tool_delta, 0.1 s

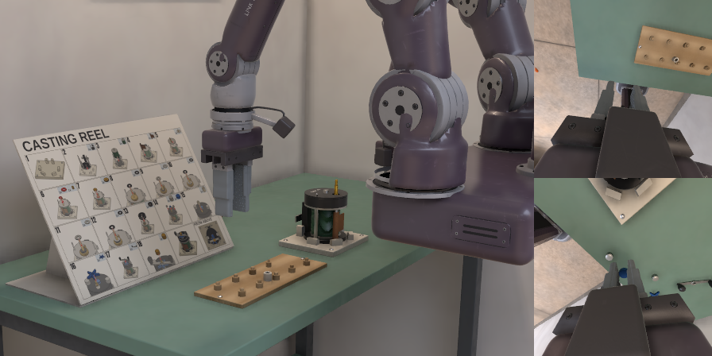R 279 412 1716, 1 100 0, -47 0 88, 18. L -51 315 1256, 0 100 -1, 59 0 81, 32. Base. Camera 1348, 0 21 98, 100 -1 0

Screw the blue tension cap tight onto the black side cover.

R551509468500501497494 L500500500500500500500 B500500500
